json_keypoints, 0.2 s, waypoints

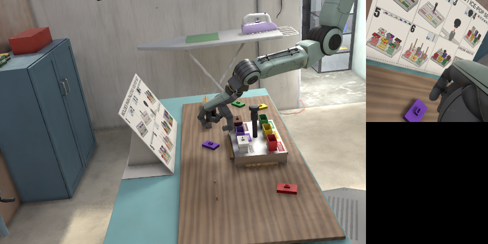R 531 383 100, 0 1 -100, 99 -14 0, 30, tips 22 23 128, 22 90 130, 8 53 89, -13 48 79. Base. Camera 102 1487 724, 41 -80 -44, -91 -40 -12
{"arm": {"points": [530.7, 381.6, 219.5, 506.0, 386.4, 99.6, 555.2, 379.4, 99.5], "thumb": [22.1, 22.6, 128.4], "index": [21.9, 89.9, 130.5], "middle": [8.0, 52.9, 89.3], "ring": [-13.4, 48.5, 79.5]}, "base": [0.0, 0.0, 0.000]}

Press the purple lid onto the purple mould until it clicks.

{"arm": {"points": [555.1, 372.2, 189.5, 530.9, 378.9, 69.6, 578.7, 366.0, 69.4], "thumb": [22.1, 22.7, 128.3], "index": [21.5, 90.6, 129.8], "middle": [8.0, 52.9, 89.4], "ring": [-13.4, 48.4, 78.9]}}
